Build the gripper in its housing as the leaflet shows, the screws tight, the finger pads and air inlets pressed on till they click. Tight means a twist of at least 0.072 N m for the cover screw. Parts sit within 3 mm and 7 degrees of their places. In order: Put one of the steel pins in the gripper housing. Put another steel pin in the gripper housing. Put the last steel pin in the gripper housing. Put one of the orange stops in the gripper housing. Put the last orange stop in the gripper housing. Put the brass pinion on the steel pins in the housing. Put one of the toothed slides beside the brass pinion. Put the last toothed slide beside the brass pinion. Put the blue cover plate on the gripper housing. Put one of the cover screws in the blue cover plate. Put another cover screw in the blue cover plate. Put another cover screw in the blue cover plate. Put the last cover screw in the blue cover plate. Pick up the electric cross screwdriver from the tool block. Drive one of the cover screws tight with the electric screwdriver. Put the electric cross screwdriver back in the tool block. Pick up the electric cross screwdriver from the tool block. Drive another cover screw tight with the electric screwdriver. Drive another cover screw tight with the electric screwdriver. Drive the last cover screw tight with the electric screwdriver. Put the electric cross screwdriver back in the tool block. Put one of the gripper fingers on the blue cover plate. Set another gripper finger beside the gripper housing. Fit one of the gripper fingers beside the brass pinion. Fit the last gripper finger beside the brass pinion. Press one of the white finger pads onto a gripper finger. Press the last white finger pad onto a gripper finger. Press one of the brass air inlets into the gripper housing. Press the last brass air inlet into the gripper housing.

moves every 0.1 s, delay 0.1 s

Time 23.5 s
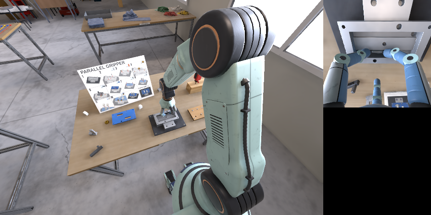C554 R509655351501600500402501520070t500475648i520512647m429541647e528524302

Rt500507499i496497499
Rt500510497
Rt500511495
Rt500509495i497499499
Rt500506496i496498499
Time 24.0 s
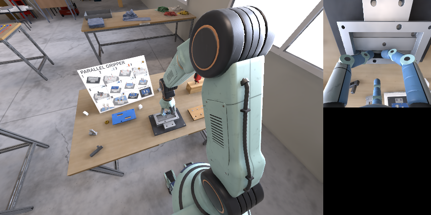C554 R509655351501600500402501520060t500485646i516509647m429541647e528524302

Rt500502498i496497499
Rt500499499i496496499
Rt500496501i496495499
Rt500497501i500498499
R500498501i500499500
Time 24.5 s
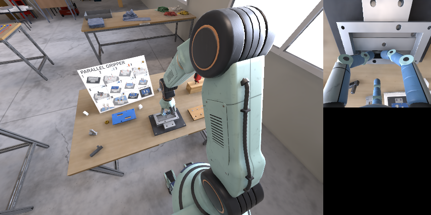C554 R509655351501600500402501520060t500484645i515508647m429541647e528524302

R500496501
R500495501t500499501i499499500
R500495500t500499500i499498499
Rt500498500
Rt500499500
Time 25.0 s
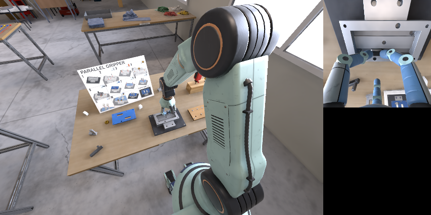C554 R509653351501600500402501520061t500481647i515506647m429541647e529523300

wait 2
Rt500499500i500502500
hold
Ri500502500
Ri500502500
Rt500499500i501501500
Ri501501500
hold
Rt500499500i501501500
hold
Ri501501500
Rt500499500
Ri501501500
Ri501501500
Ri502501500
hold
Ri502501500
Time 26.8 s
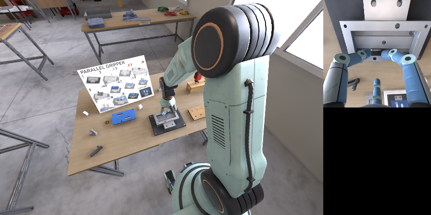C554 R509653351501600500402501520067t500477647i517510646m429541647e529523300

Ri502501501
Ri502501501
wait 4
R500501501
R501502501
R501503501
R500504500
R500504500
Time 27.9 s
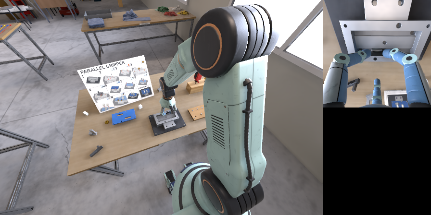C554 R509654352501600500402501520068t500477647i519511647m429541647e528524301

R500503500
hold
hold
R500500500
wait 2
R500501500
hold
R500501500
hold
R500501500
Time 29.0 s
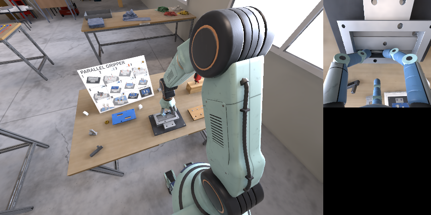C554 R509655352501600500402501520068t500477646i519511647m429541647e528524302

hold
hold
R500502500
hold
hold
R500501499
R500500499
hold
Ri501500500
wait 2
Rt500502501i499498500
Rt500502500
hold
Ri499500500
hold
Rt500501500i500501500
hold
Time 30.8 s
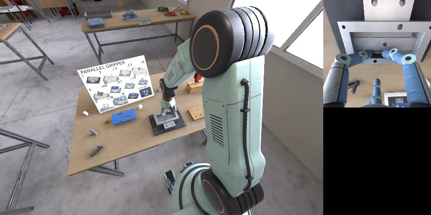C554 R509655351501600500402501520065t500480646i518511647m429541647e528524302

hold
Rt500501500
hold
Rt500501500
hold
Rt500501500
hold
Rt500501500
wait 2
R500499500
R500497500
R500496500
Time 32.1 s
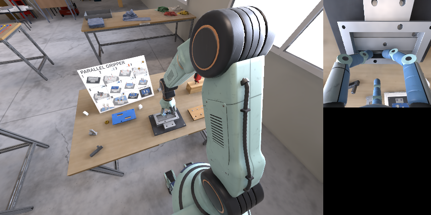C554 R509655351501600500402501520065t500481647i518511647m429541647e528524302

R500496500
hold
hold
hold
R501496500
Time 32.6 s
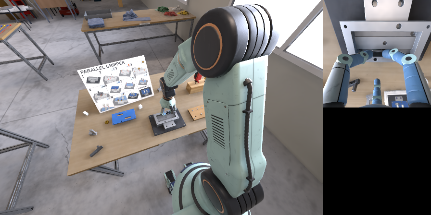C554 R509654351501600500402501520064t500481646i518511647m429541647e529523301

R501491499
R500489499
R500490499
hold
R500499500
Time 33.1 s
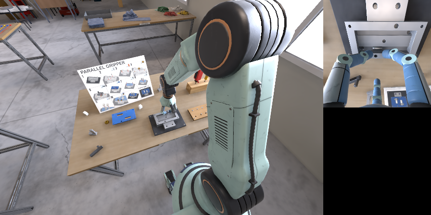C554 R509649351501600500402501520064t500481646i518511647m429541647e530521298

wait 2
Rt500497501i503501501
Rt500482506i515509505
Rt500462506i534520505
Rt500449501i546526500
Rt500455495i540523495
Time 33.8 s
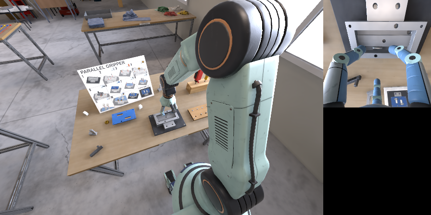C554 R509649351501600500402501520109t500447653i546527653m429541647e530521298

Rt500471494
Rt500486496
Rt500495498
Rt500499499
Rt500509501i493496501
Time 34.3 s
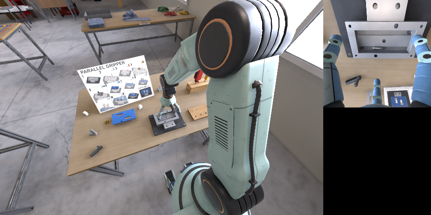C554 R509649351501600500402501520142t500418647i571541647m429541647e530521298

Rt500527506i478487506
Rt500539507i473485506
Rt500536504i473485504
Rt500524500i474485500
Rt500513498i480488498
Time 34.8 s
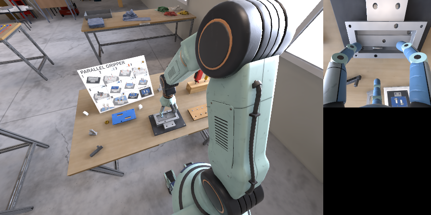C554 R509649351501600500402501520094t500461653i539523653m429541647e530521298

Rt500509496i485491496
Rt500510495i490494496
Rt500508495i494496496
Rt500505497
hold
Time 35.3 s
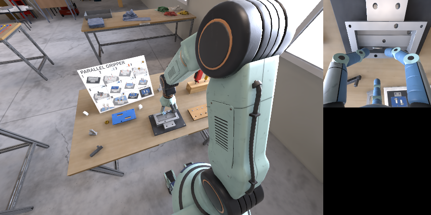C554 R509649351501600500402501520071t500475647i522512647m429541647e530521298

hold
Rt500491495i506504486m510494500
Rt500493490
Rt500494487m509495499
Rt500501491i498499496m508495499
Rt500504495m509495499
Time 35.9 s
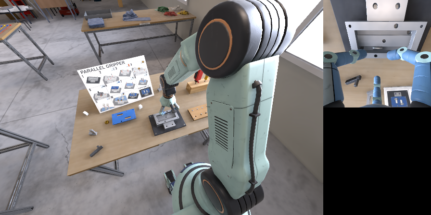C554 R509649351501600500402501520070t500469634i526515633m441534647e530521298

Rm510494500
Rm510494500
Rm511494500
Rm510494500
Rt500499502m510494498
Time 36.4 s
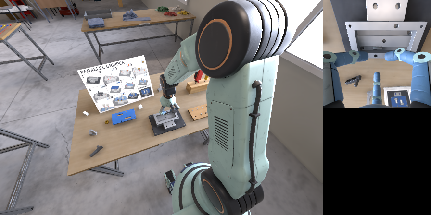C554 R509649351501600500402501520052t500473632i522513633m456525646e530521298

Rt500490507m510494494
Rm510494490
Rm511494488
Rt500497501m510494491
Rt500500499m500500501
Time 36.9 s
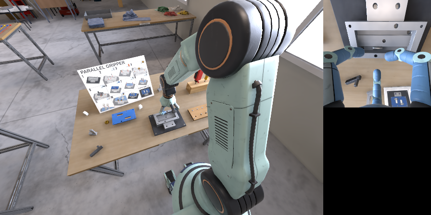C554 R509649351501600500402501520046t500463639i522513633m473516634e530521298

Rt500512492i491495495m507496499
Rt500507494i500500499m504498499
Rt500506495i501501500m502499496
Rt500501499m502499498
hold
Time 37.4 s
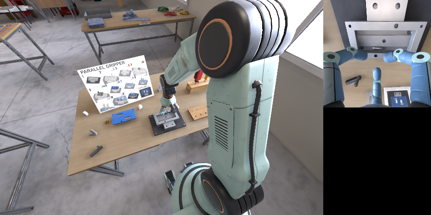C554 R509649351501600500402501520037t500471633i521512632m477514632e530521298

Rt500504499i498499500m503499499
Rt500512494i487492492m513492492
Rt500502500i500499500m501500500
Rt500499502i504502502m498501502
Rt500496503
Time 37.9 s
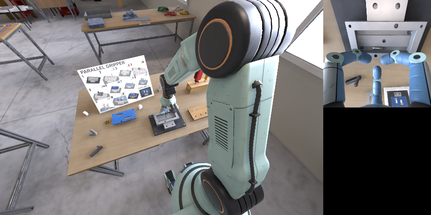C554 R509649351501600500402501520027t500476631i518510630m482511631e530521298

hold
hold
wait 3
R500503500t500501500i498499500m501499500
R500506500
R500508500
